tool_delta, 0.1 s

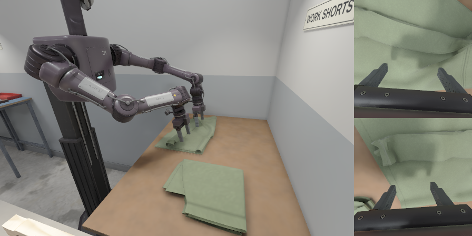R 26 476 820, 19 98 -6, 51 -5 86, 75. L 135 479 1011, 11 99 -4, 40 -1 92, 110. Base. Camera 538, -2 40 91, 100 4 0

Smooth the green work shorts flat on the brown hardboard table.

R502502510501505500500 L500498509501506500501 B500500500
